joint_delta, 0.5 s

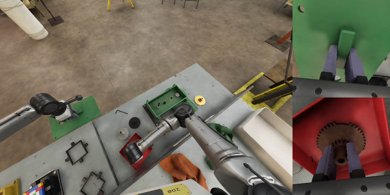R joints 50 6 -108 116 45 -90 4, 192 60 41, 0 0 -100, -92 -39 0, 22. L joints 80 69 -98 111 80 -76 -24, 447 381 194, 0 0 -100, -92 -38 0, 18. Torso joints 407. Base. Camera 220 -11 754, 42 -8 -90, -18 -98 0

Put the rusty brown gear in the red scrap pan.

R504499500503504499503512 L502501502500502497499483 B500500500
